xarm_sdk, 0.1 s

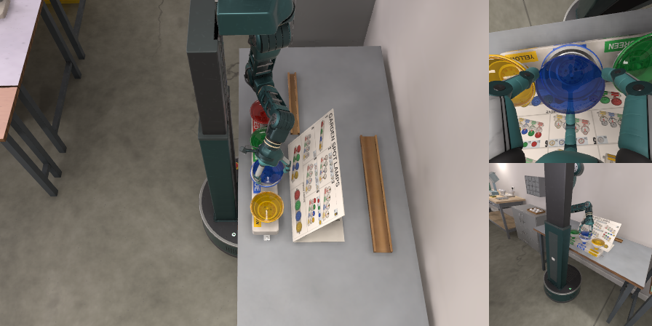R 81 -196 166, 0 0 -100, 60 80 0, 106, tips 0 -63 152, 53 31 152, -52 30 152. Base. Camera 37 -1014 1741, -3 47 -88, 100 1 -3
arm.set_servo_cartesian([81.1, -195.9, 165.8, 180.0, 0.2, 143.1])
arm.set_gripper_position(610)
arm.move_thumb(0.0, -62.8, 152.5)
arm.move_index(53.3, 30.8, 152.4)
arm.move_middle(-51.7, 29.9, 152.5)
base.move(0.0, 0.0, 0.0)

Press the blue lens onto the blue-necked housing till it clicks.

arm.set_servo_cartesian([79.6, -194.7, 162.4, 180.0, 0.3, 143.1])
arm.set_gripper_position(524)
arm.move_thumb(0.0, -54.2, 152.6)
arm.move_index(41.9, 23.6, 152.3)
arm.move_middle(-40.8, 22.7, 152.5)
base.move(-0.1, 0.0, 0.0)
